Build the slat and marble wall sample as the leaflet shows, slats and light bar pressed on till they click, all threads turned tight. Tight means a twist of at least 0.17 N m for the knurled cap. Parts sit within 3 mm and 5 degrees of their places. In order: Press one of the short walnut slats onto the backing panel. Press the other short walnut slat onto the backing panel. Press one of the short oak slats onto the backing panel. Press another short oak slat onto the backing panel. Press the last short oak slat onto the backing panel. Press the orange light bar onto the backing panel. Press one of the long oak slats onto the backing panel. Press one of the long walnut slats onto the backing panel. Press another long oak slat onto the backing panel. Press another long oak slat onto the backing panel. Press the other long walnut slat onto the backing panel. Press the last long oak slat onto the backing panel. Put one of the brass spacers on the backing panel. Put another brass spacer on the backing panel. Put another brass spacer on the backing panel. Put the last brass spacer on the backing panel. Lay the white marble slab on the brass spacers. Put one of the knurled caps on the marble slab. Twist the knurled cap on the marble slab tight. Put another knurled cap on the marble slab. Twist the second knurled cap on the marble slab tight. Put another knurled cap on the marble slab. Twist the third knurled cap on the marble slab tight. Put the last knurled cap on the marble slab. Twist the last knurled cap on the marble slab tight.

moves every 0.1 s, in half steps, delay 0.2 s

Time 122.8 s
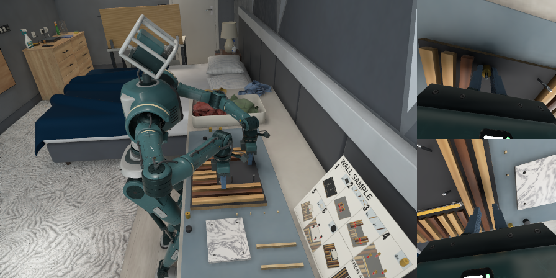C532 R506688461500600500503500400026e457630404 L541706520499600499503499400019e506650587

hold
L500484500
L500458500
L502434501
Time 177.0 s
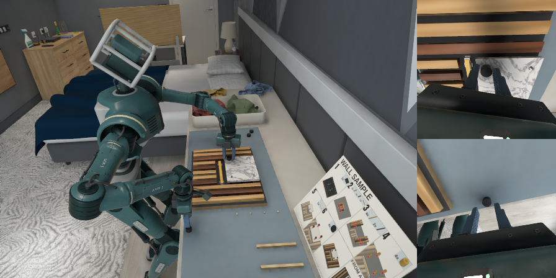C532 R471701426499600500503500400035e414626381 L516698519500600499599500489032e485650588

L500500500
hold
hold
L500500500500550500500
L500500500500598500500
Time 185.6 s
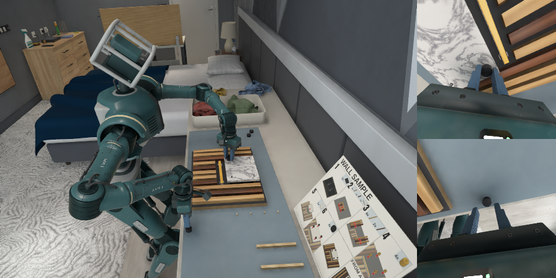C532 R471701426499600500503500400035e414626381 L517698519500600500429500571023e488639589

L498502499500620500500
L498502499500622500500
L498502499499622502500
L498502499499622502500
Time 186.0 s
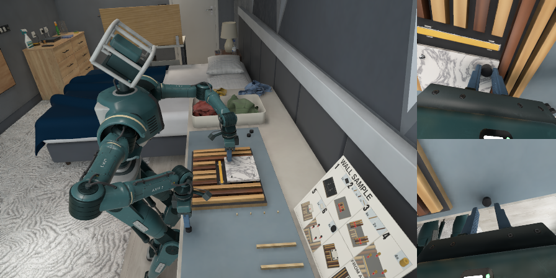C532 R471701426499600500503500400035e414626381 L517698519500600499510501600023e488637589

L497502500500612500510
L499502502500570500509
L500500500500526500500
hold
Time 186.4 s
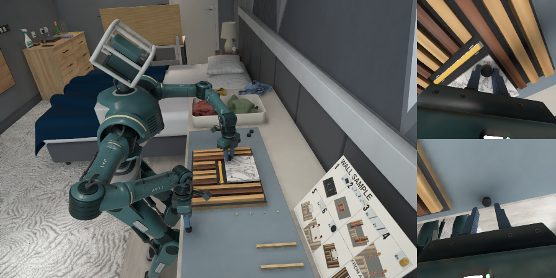C532 R471701426499600500503500400035e414626381 L516699519499600500580501560030e488636589

hold
L500500500
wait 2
L500500500500452500500
L500500500500402500500
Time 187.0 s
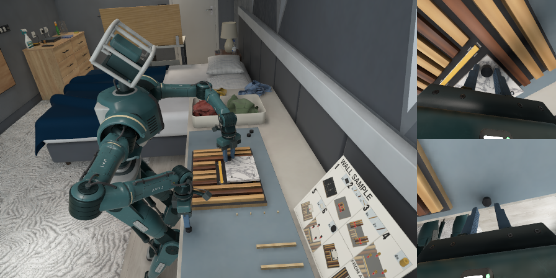C532 R471701426499600500503500400035e414626381 L517698519500600499583501556032e488636589

L500500500500380500500
L502500501500380500500
L502500501500380500500
L500500500500380500500
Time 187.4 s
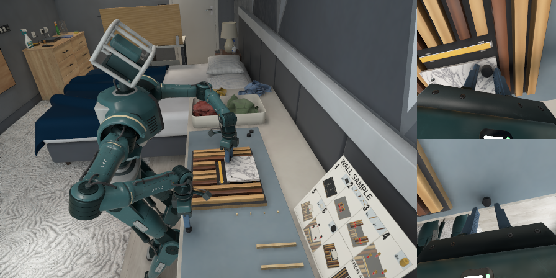C532 R471701426499600500503500400035e414626381 L517698519500600499529501596032e488637589

L498500499500378500500
L500500500500380500500
L500500500500380500500
L500500500500378500500
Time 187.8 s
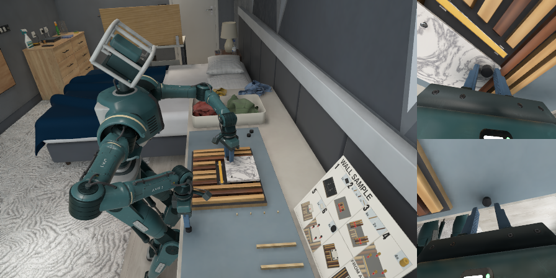C532 R471701426499600500503500400035e414626381 L517698519499600499444500583032e488638589

L500500500500378500500
L500502500500378500500
L500502500500380500500
L500500500500380500500
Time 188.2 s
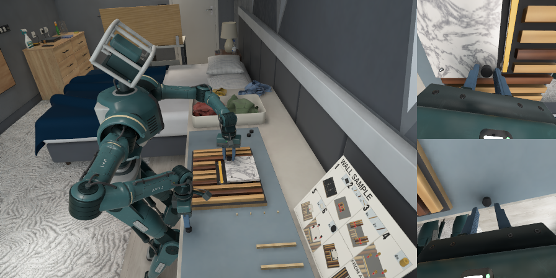C532 R471701426499600500503500400035e414626381 L517698519499600499400499508032e488640589

L500498500500380500500
L500500500500380500500
L500500500500378500500
L500500500500380500500
